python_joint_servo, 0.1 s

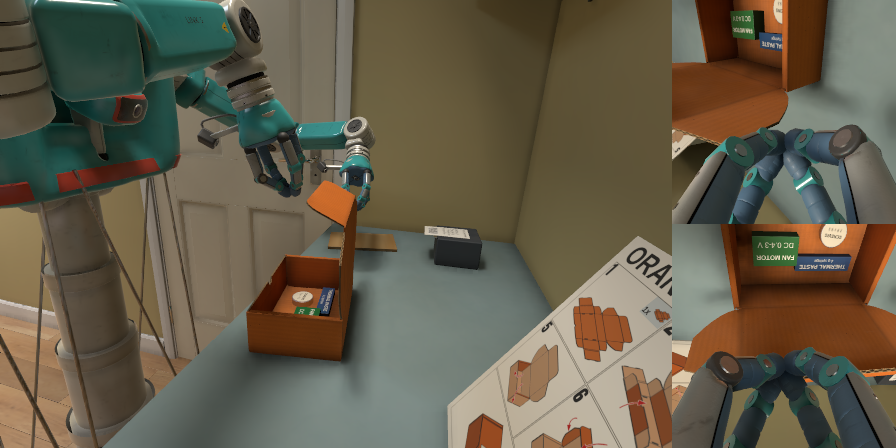R joints 71 31 -59 109 61 -92 35, 449 -38 265, 32 16 -93, 58 74 33, 0, tips 0 -8 122, 9 0 124, 0 3 122, -9 0 124. L joints 39 48 -31 79 99 -75 -23, 514 241 172, 5 -71 -70, -74 45 -51, 4, tips 0 9 121, 5 0 124, 0 -8 122, -7 0 122. Torso joints 543. Base. Camera 605 -529 373, -16 94 -30, 98 18 2
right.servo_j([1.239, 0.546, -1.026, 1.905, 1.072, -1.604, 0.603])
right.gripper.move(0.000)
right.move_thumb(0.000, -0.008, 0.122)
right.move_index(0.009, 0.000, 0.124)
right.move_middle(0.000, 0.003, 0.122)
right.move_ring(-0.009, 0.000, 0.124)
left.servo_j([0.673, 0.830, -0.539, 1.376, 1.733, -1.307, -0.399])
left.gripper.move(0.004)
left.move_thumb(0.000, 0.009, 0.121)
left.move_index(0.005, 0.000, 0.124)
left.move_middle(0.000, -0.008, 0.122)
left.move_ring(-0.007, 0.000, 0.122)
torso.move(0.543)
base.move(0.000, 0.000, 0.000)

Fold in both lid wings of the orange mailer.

right.servo_j([1.129, 0.734, -0.922, 1.968, 1.175, -1.447, 0.440])
right.move_thumb(0.000, -0.006, 0.121)
right.move_index(0.001, 0.000, 0.120)
right.move_middle(0.000, -0.001, 0.120)
right.move_ring(-0.002, 0.000, 0.121)
left.servo_j([0.672, 0.830, -0.539, 1.376, 1.732, -1.306, -0.400])
left.gripper.move(0.000)
left.move_thumb(0.000, 0.008, 0.120)
left.move_index(-0.002, 0.000, 0.120)
left.move_middle(0.000, -0.005, 0.120)
left.move_ring(-0.004, 0.000, 0.120)
